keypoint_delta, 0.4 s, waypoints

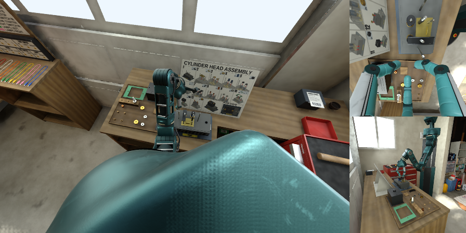R 2 582 404, -1 100 0, -63 -1 -77, 37, tips 0 -27 152, 23 13 153, -23 13 152. Base. Head -39 61. Camera 1620, 0 88 48, 100 0 0

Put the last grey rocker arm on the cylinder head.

R404600455506500503497501499t500499500i500500500m500500500 B500500500
